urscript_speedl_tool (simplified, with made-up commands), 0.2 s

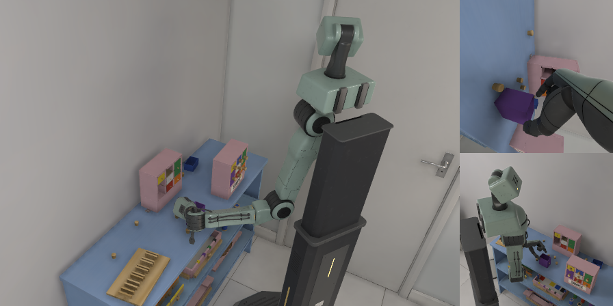R -69 1275 1372, 38 56 73, -89 1 46, 45, tips 20 12 149, 20 100 150, 8 52 90, -13 48 79. Base. Camera 1375, 4 57 82, 100 -8 0

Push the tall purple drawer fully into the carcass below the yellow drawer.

speedl(in_tool([-0.049, 0.008, 0.003, 0.00, 0.70, -0.02]), a=5)
rq_move(155)
set_thumb([0.000, 0.000, 0.000])
set_index([0.000, 0.000, 0.000])
set_middle([0.000, 0.000, 0.000])
set_ring([0.000, 0.000, 0.000])
set_base([0.000, 0.000, 0.00])
